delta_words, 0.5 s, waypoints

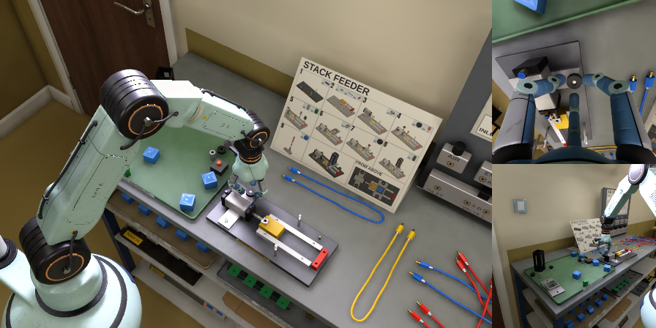R 6 1149 781, 0 100 0, 98 0 22, 31, tips 0 -23 147, 20 12 146, -21 13 147. Base. Camera 2104, 0 80 60, 100 1 0

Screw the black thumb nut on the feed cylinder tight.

R down 13 ccw 3 close 3t500503500i498498500m502498500
